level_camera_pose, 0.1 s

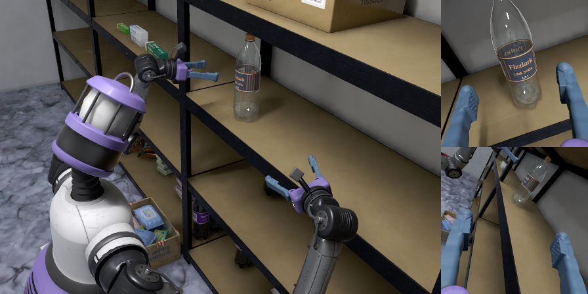R 187 622 905, -28 7 96, 89 -34 29, 100. L -27 575 1420, 91 17 38, 38 0 -92, 100. Camera 1197, 1 52 85, 100 -2 0
R547655476472507596589466529100 L493644605591517538538500408100

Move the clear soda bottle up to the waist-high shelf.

done
